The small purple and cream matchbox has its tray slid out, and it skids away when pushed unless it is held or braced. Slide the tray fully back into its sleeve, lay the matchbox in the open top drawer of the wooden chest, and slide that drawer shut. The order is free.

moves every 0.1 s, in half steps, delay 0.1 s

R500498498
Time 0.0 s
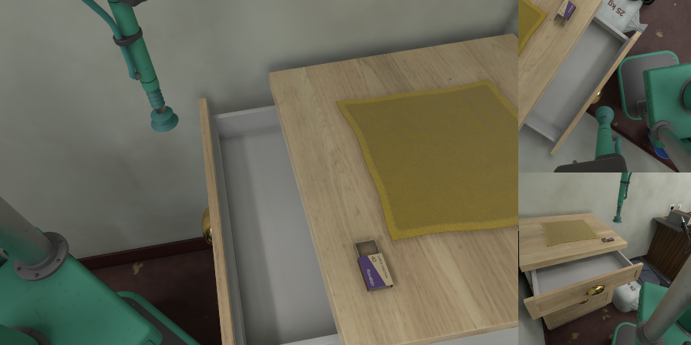C553 R468579328500600500442500419040e395505265

R511506494500496500500
R528518488500490500500
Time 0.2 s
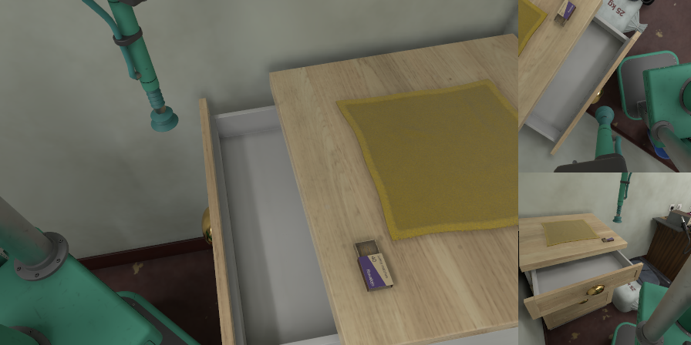C553 R469580327500600500443500418040e396505265

R551532480500482500500
R572542473500476500500
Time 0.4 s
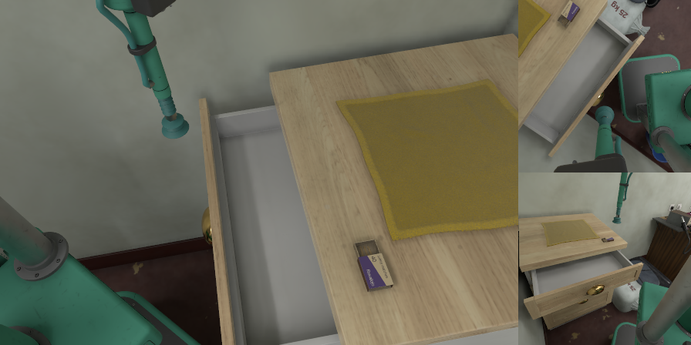C553 R474583325500600500448500414040e398505267

R584550469500472500500
R588552468500470498500
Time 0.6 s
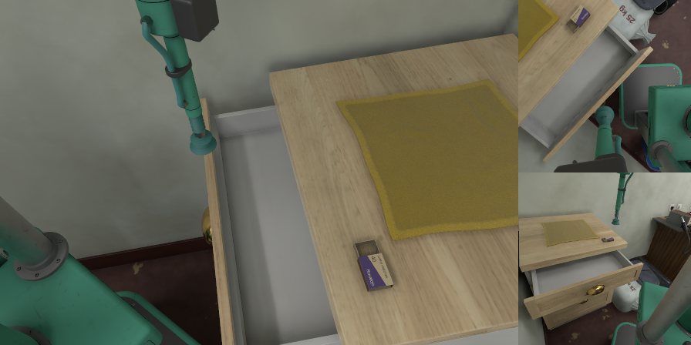C553 R484589322499600500458500409040e403505270

R587552466500470498500
R585552467500472498500
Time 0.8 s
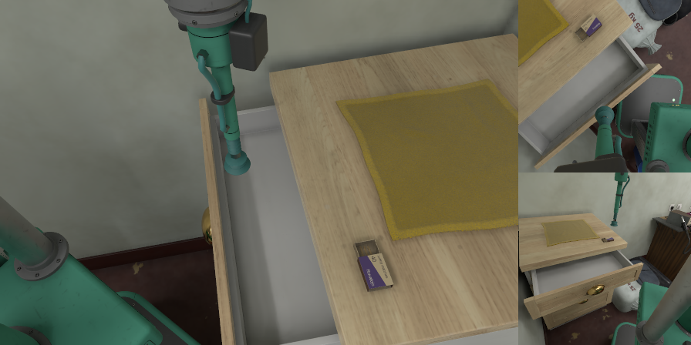C553 R493595319499600500468500405040e410506273

R586552469500472498500
R586552469500470498500
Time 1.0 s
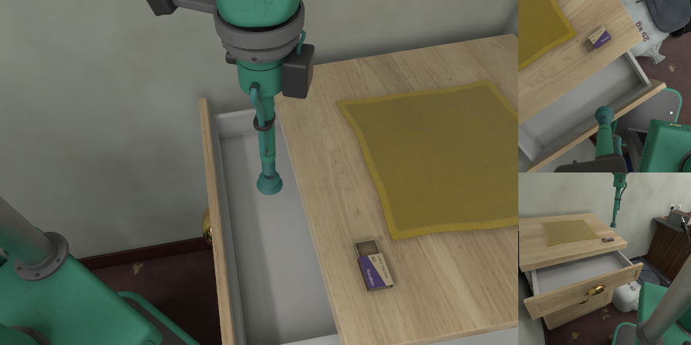C553 R503601315499600500479500402040e418508276

R585552467500470498500
R585552467502472498500
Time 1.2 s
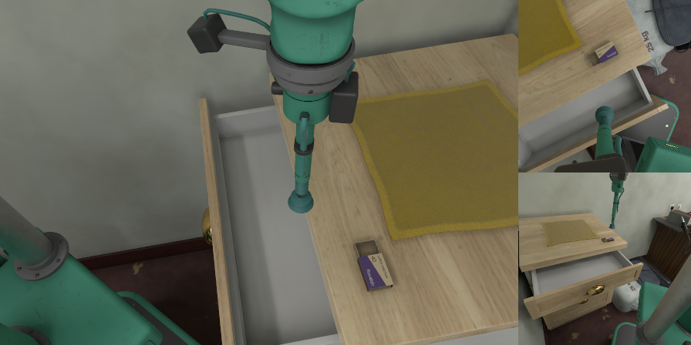C553 R513607312498600500490500400040e426510278

R586552469501472496500
R584550469499470496500
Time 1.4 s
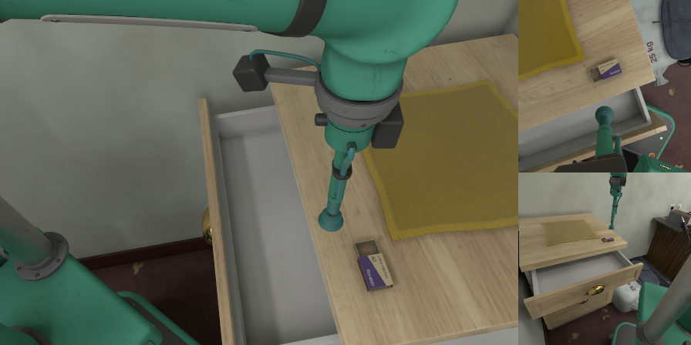C553 R522613308499600500501500400040e434514279

R572542473500474498500
R555532479500482498500
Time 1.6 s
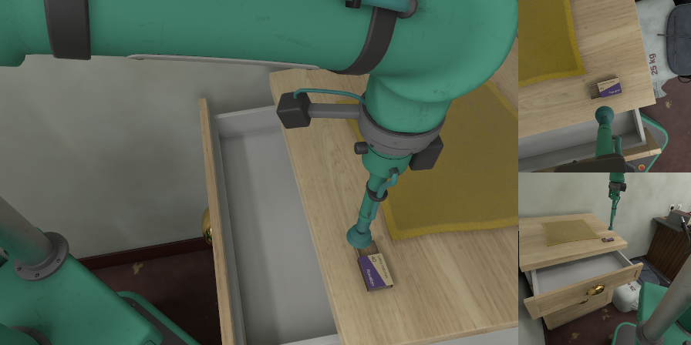C553 R531618305499600500512500401040e442517279

R532518486499490496500
R511506494
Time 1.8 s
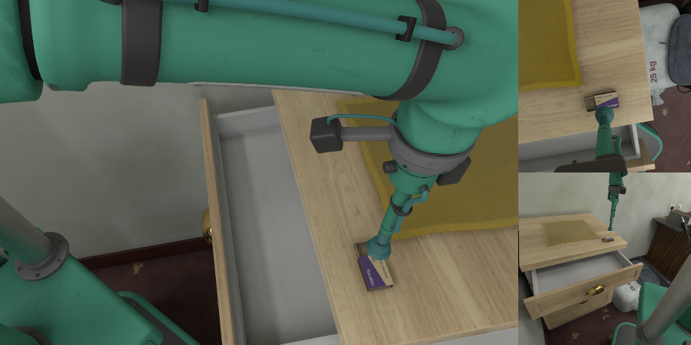C553 R535621304499600500516500401040e446519280

hold
hold
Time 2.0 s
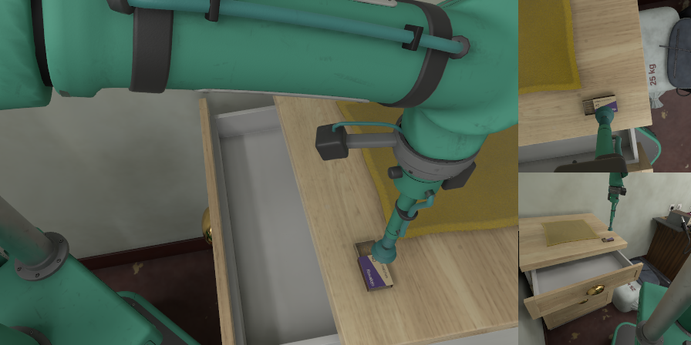C553 R535621304500600500516500401040e445519280

hold
hold
